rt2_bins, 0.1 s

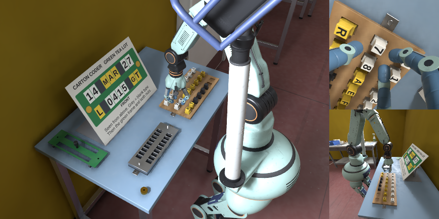R 346 5 65, 0 0 -100, 98 21 0, 31, tips 0 -39 146, 14 8 147, -13 8 147. Base. Camera -329 809 1049, 48 -52 -71, -74 -68 0

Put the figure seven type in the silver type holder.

0 128 128 122 128 128 128 199 128 128 128 128 128 128 128 128 128 128 128 128
